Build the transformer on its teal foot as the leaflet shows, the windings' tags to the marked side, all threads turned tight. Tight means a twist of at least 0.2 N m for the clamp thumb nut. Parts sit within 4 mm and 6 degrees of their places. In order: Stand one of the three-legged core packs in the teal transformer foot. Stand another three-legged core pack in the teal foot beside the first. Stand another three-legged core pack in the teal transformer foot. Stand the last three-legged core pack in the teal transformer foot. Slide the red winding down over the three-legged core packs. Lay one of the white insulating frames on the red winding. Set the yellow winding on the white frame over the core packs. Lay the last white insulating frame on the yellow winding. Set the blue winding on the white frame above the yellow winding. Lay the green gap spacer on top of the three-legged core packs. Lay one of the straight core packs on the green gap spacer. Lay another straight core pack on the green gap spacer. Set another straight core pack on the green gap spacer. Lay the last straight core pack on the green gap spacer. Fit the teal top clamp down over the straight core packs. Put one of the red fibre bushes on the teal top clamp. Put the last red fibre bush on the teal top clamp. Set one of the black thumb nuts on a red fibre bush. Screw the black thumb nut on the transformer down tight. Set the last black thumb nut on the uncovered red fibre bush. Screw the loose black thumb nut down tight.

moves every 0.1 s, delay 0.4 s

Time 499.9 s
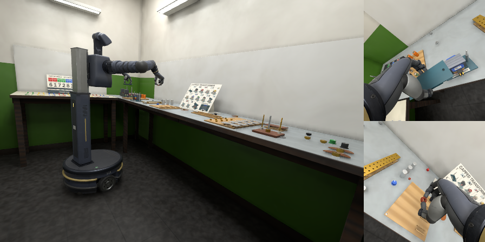C511 R441496678500600500569500572005t518531606i518559608m506544568r490541561l478540555e420464581 L337497779501600499434499425052t515487624i524420625m506419625r490457556l478459551e248484771

L519526494500502499500
L512529496500502499500
L505525498
L501518499
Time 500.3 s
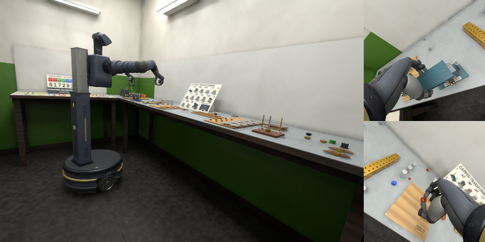C511 R441496678500600500569500572005t518531606i518559608m506544568r490541561l478540555e420464581 L350503776500600498430499428052t515487624i524420625m506419625r490457556l478459551e260487771

L499509500
Li498508499m501507499
L500498500
hold
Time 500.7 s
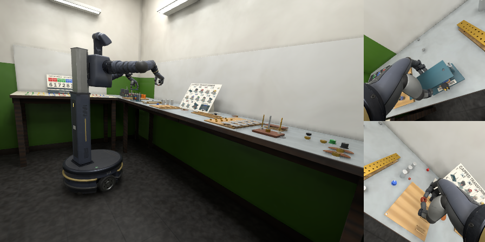C511 R441496678500600500569500572005t518531606i518559608m506544568r490541561l478540555e420464581 L353513775501600497429499430052t515487624i524420625m506419625r490457556l478459551e260493769

hold
hold
hold
L505498499501500500500
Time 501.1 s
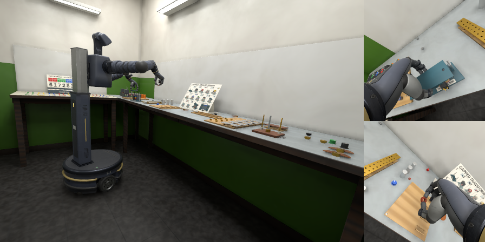C511 R441496678500600500569500572005t518531606i518559608m506544568r490541561l478540555e420464581 L353514775501600497429499430052t515487624i523420625m507420626r490457556l478459551e260493769

L511497499502500501500
L518497500502499501500
L521498501503499500500
L516501500
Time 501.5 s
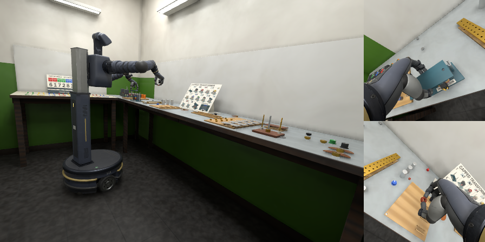C511 R441496678500600500569500572005t518531606i518559608m506544568r490541561l478540555e420464581 L354514775501600498429499430052t515487624i523420625m507420626r490457556l478459551e260493769

L508504499501500500500e506499500
L502507500
L500508500
L500507500
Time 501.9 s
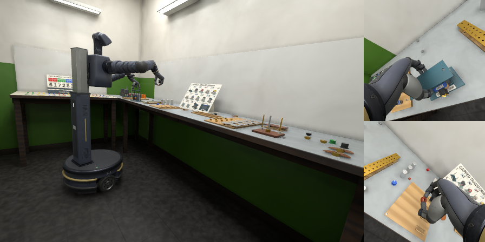C511 R441496678500600500569500572005t518531606i518559608m506544568r490541561l478540555e420464581 L362514775501600501429501429052t515487624i523420625m507420626r490457556l478459551e268493769

L500506500
hold
L499501499
hold
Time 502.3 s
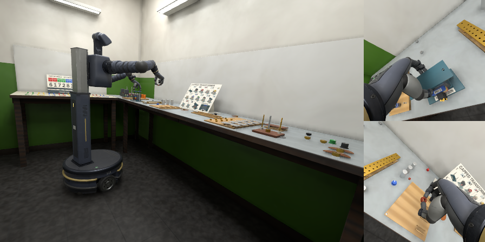C511 R441496678500600500569500572005t518531606i518559608m506544568r490541561l478540555e420464581 L362517775500600501429501429052t515487624i523420625m507420626r490457556l478459551e268494768

hold
L500504500
L500508500
L499510499
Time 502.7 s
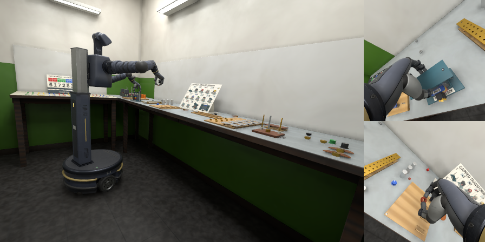C511 R441496678500600500569500572005t518531606i518559608m506544568r490541561l478540555e420464581 L362519775500600501429501429052t515487624i523420625m507419626r490457556l478459551e268494768

L500510499500499501500
L500510499
L500510499t502489499i500506500m499505499
L500510499t501496500i500502500m500502500
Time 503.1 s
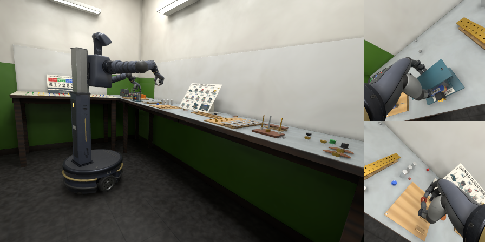C511 R441496678500600500569500572005t518531606i518559608m506544568r490541561l478540555e420464581 L362521775501600502430502429052t514487624i523420625m507419626r490457556l478459551e267496768

Lt500501500i500499500m500499500
Lt500502500i500498500m500498500
Lt500504500i500496500m500497500
Lt500505500i500495500m500495500
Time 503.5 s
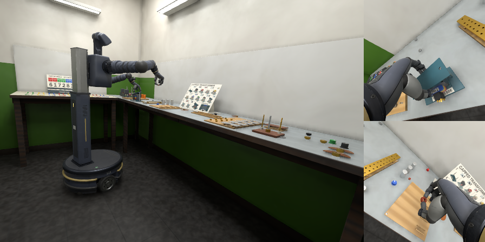C511 R441496678500600500569500572005t518531606i518559608m506544568r490541561l478540555e420464581 L362523775500600502430502428053t514487624i523419625m506419626r490457556l478459551e267497767

Lt500505500i500496500m500496500r500502504l500501504
Lt501503500r500501504l500501503
Lr500502507l501502506
Ll500500503
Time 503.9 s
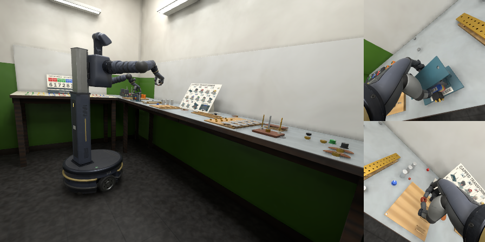C511 R441496678500600500569500572005t518531606i518559608m506544568r490541561l478540555e420464581 L362525775500600502430501429058t514489624i523417625m507416626r490457556l478459551e267497767

Lr500500504l500500503
Lr500500502l500500502
Lr500500502
hold
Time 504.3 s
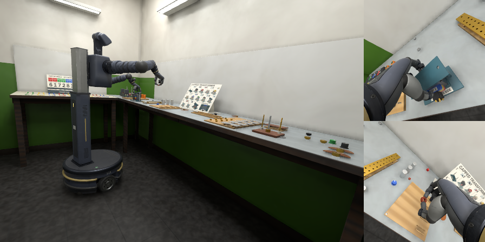C511 R441496678500600500569500572005t518531606i518559608m506544568r490541561l478540555e420464581 L362525775500600502430501429065t515493624i523414625m507413626r490459561l478460556e267497767

Lr500500502l501500501
L499499500500500499500
L499498500498501497500
L498497501495501494500
L497497503493501491500
L497496503492501489500
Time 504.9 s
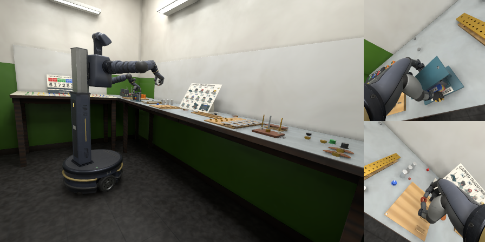C511 R441496678500600500569500572005t518531606i518559608m506544568r490541561l478540555e420464581 L362525775500600502430501429065t515493624i523414625m507413626r490459566l478460559e267497767

L497496503493501489500
L498496502494501492500
L499498501497501496500
L500499500499500498500
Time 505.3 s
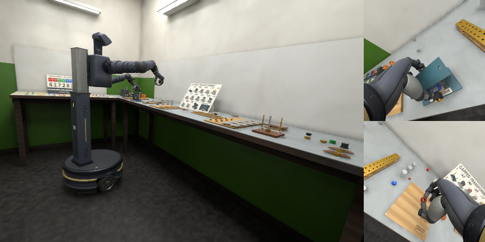C511 R441496678500600500569500572005t518531606i518559608m506544568r490541561l478540555e420464581 L362523775512599492429503430065t515493624i523414625m507413626r490459566l479460559e261499766

L500500500
Lt500495500i500504500m500504500
Lt500494500i500505500m500505500
Lm500505500
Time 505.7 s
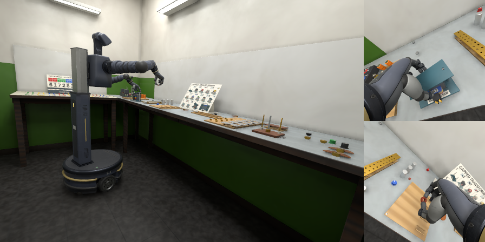C511 R441496678500600500569500572005t518531606i518559608m506544568r490541561l478540555e420464581 L362522776520597487429505430065t515493624i523414625m507413626r490459566l479460559e257500766

Lt500495500i500505500m500505500
Lt500501500i500505500m500506500
Lt500498500i500501500m500502499
Lt500492500i500502500m500503499r500500498l500500499
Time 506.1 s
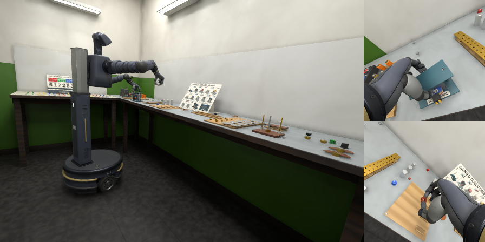C511 R441496678500600500569500572005t518531606i518559608m506544568r490541561l478540555e420464581 L362522776520597487429505430057t515489624i523417625m507417626r490459566l479460559e257501766

Lt501486499i500504500m500504499r500500497l500500497
Lt501486499i500505500m499505499l501500497
Lt501486498i500507499m499507498r500500497
Lr500500497l501499498
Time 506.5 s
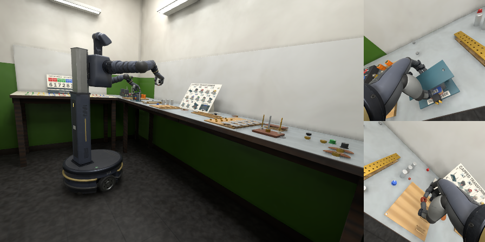C511 R441496678500600500569500572005t518531606i518559608m506544568r490541561l478540555e420464581 L362522776520597487429505430055t515489624i523419625m507419625r490459566l479460559e257501766

Ll500500498
Lm500507499r500500497l500500498
Ll500500498
L500498500501500502500
L501496500502500505500r500499497l500499498
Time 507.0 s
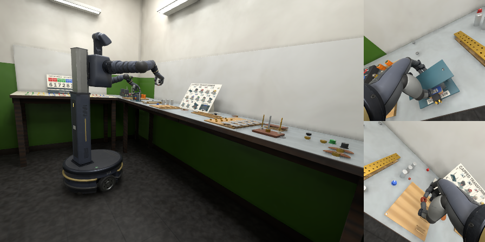C511 R441496678500600500569500572005t518531606i518559608m506544568r490541561l478540555e420464581 L362522776520597487429505430053t515487624i524420625m506420625r490460561l479460554e257501766

L502495500503500506500
L503493499503499507500
L502494499503499508500
L502494499503500507500i499507500r500499499l500499499
L501495500503500506500e511488504
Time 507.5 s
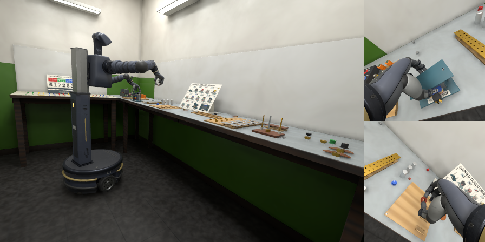C511 R441496678500600500569500572005t518531606i518559608m506544568r490541561l478540555e420464581 L362522776515598489429503430053t515487624i524419625m506419625r490459558l478459552e260499767

L501495499503500505500e510490503
L501495500502500503500
hold
hold
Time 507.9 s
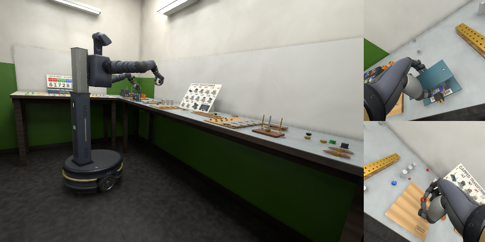C511 R441496678500600500569500572005t518531606i518559608m506544568r490541561l478540555e420464581 L362520776505600493429499429053t515487624i524419625m506419625r490458557l478458551e266495768

hold
L500501499502500501500
L500504498503500501500
L500508499502500501500
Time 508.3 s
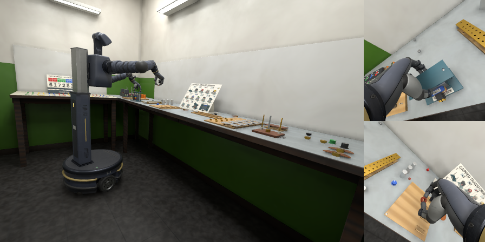C511 R441496678500600500569500572005t518531606i518559608m506544568r490541561l478540555e420464581 L363519776501600495429497429053t515487624i523419626m506419625r490458556l478458551e267494768

L499511499
L499510500
L500508500
L500506500
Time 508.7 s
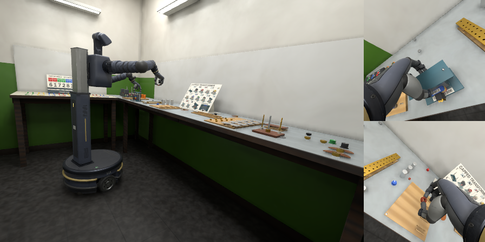C511 R441496678500600500569500572005t518531606i518559608m506544568r490541561l478540555e420464581 L363521776500600498429498429053t515487624i523419626m506419625r490458556l478458551e268495768

L500505499
hold
hold
hold
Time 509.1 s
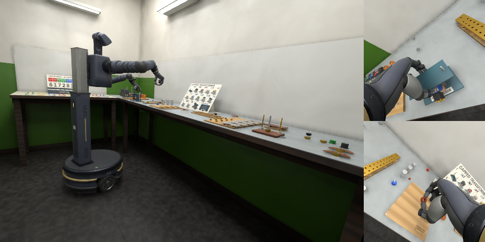C511 R441496678500600500569500572005t518531606i518559608m506544568r490541561l478540555e420464581 L363525776500600498429498429053t515487624i523419626m506419625r490458556l478458551e267497767

L500501500t501488499i499506499m500506499r500499499
Lt500494500i500503500m500503500
Lt500501500i500499500m500499500r500501500
Lt500502500i500498500m500498500r500501501
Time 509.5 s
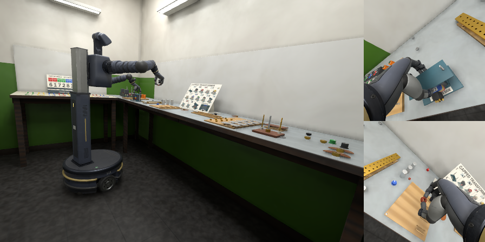C511 R441496678500600500569500572005t518531606i518559608m506544568r490541561l478540555e420464581 L363526776500600498429498429053t515487624i523419626m506419625r490458556l478458551e267497767

Lt500503500i500497500m500497500
Lt500504500i500496500m500496500
Lt500504500i500496500m500496500r500501502l500501501
Lr500501506l501502505
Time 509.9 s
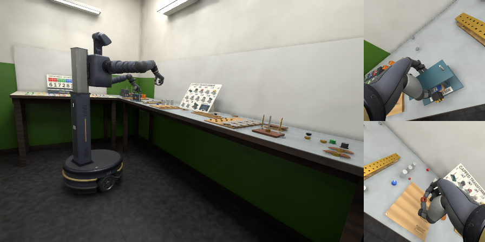C511 R441496678500600500569500572005t518531606i518559608m506544568r490541561l478540555e420464581 L363526776499600498429498429057t515489624i523418626m506418626r490458556l478458551e267497767

Ll500501504
Ll501502504
Lr500500502l501502503
Lr500500502l501501503
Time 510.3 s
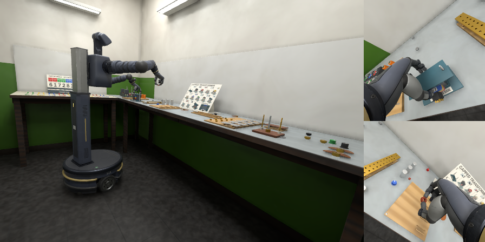C511 R441496678500600500569500572005t518531606i518559608m506544568r490541561l478540555e420464581 L363526776500600498429498429064t515493624i523414626m506414626r490459559l478459552e267497767

Lr500500502
Lr500500502l500500502
R497500503 L499495500r500500502
R492500508500499500500 L500489500l500500501
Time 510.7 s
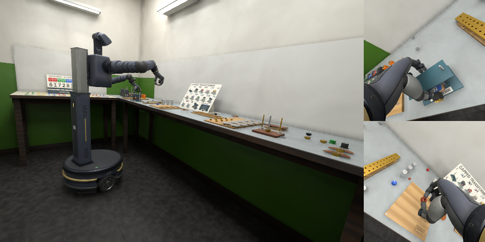C511 R441496678500600500569500572005t518531606i518559608m506544568r490541561l478540555e420464581 L363526776500600498429498429065t515493624i523413626m506413626r490459564l479461558e267497767

R483500518500497500500 L500477500
R475500529500496500500 L500465500
R466500538500494500500 L494455501500499500500
R460500544500493500500 L486450503500498500500e497473509
R457500547500493500500 L471455507500497500500e484476508
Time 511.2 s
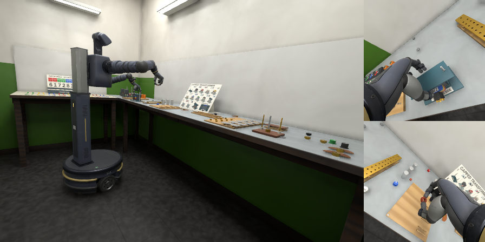C511 R438496682500600500568500573005t518531606i518559608m506544568r490541561l478540555e422463584 L363521776500600498429498429065t515493624i523413626m506413626r490459566l479461559e268495768

R456499548500493500500 L456466510500496500500e467483506
R456499549500493500500e509486562 L445481512500495500500e454491502
R456500549500493500500e504487563 L440492513500494500500e447497497
R457500548500493500500e499489563 L439498513500493501500e443497493
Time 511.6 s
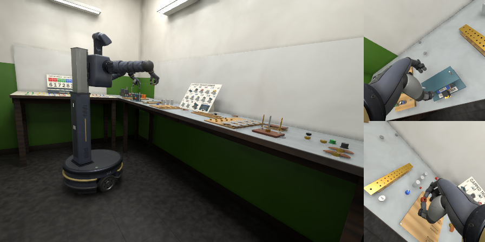C511 R422497700500600500561500579005t518531606i518559608m506544568r490541561l478540555e430458603 L357502777500600499431499427065t515493624i523413626m506413626r490459566l479461559e266485771

R457500547501494500500e493491563 L439500513500493501500
R457500547501494500500e489493561 L439500513500494500500
R457500547501493500500e484494559 L439500513500494500500
R457500548500493500500 L438500513500494501500
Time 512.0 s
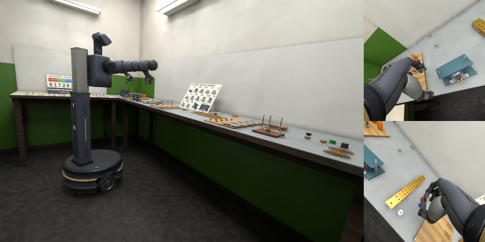C511 R403497721500600499552501585005t518531606i518559608m506544568r490541561l478540555e432453630 L332496783500600499438499422065t515493624i523413626m506413626r490459566l479461559e244483770

R457500548500493500500t500502499 L439500513500494501500
R457499548501493500500t501502499r500500499 L445500512500494500500
R457499547501493500500t501503499i501496498m500500499r500500498l501500499e468497548 L452499510500494500500
R458502547501493500500i501495498m500500498r500501498e465499545 L465499507501496500500
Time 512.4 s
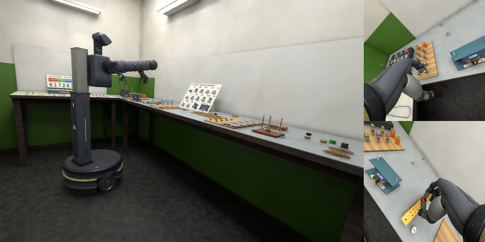C511 R385497742500600499544500590005t518531606i518559608m506544568r490541561l478540555e426450657 L306497789500600500446500416065t515493624i523413626m506413626r490459566l479461559e217478761

R459505547501493500500r500501498l500501498e463503542 L477500505
R462515544501493500500m500500498e464510537 L489500503500499500500
R468528538501494500500e468516530
R479539526 L500500500
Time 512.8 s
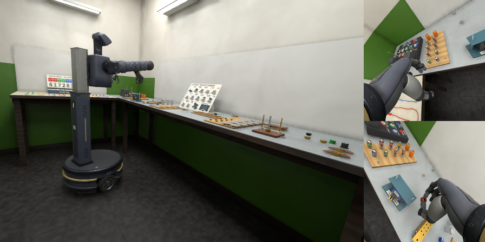C511 R367497763501600499534501594005t518532607i519560608m506544567r490542559l479540554e412450678 L285496793500600500452500412065t515493624i523413626m506413626r490459566l479461559e198466747

R490543513501498500500
R497537504
R500525500t500502499
R501513500t500501499i500497498
